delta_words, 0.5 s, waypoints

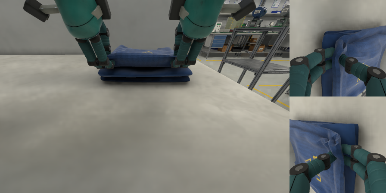R 87 58 289, -1 79 62, 2 62 -78, 3, tips 0 -9 143, 12 11 145, -12 11 145. L -98 60 284, 1 79 61, 0 -61 80, 1, tips 0 8 142, 12 -11 145, -12 -10 145. Base. Head 0 32. Camera 933, 0 53 85, 100 0 0

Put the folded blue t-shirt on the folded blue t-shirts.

R right 2 near 1 tipnear 1 open 26t500484504i500513501m500512501 L left 1 down 1 near 2 tipnear 1 open 27t500517504i500487502m500486502 B500500500
